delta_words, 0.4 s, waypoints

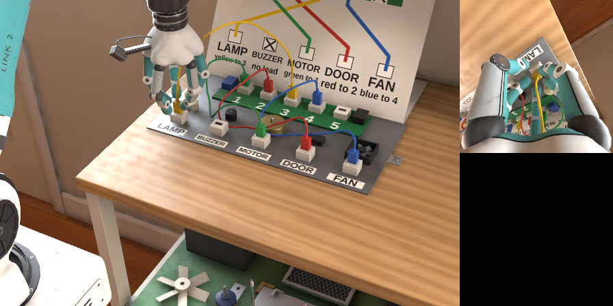R -126 708 1060, -1 100 -3, 47 3 88, 38, tips 0 -33 147, 18 -6 147, 14 20 147, -14 20 147, -18 -6 147. Base. Camera 1583, -3 62 78, 100 4 0

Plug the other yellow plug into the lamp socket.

R left 7 up 50 near 12 tipaway 2 tipright 1 open 1t500499500i500500500m500500500r500500499l500500500 B500500500
